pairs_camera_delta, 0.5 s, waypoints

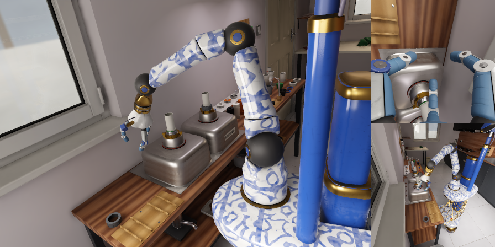R -188 67 966, -22 78 58, -46 -61 64, 68, tips 0 -42 146, 36 21 147, -36 21 147. Base. Camera 688, -14 -90 -42

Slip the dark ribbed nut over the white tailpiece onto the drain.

position x=-60 y=+144 z=-42 rotation rx=-1.1 ry=-18.8 rz=-29.1 grip=+1 thumb thumb_x=+0 thumb_y=+0 thumb_z=+1 index index_x=+0 index_y=+0 index_z=+0 middle middle_x=+0 middle_y=+0 middle_z=+0 | base forward=+0 left=+0 turn_left=+0.0
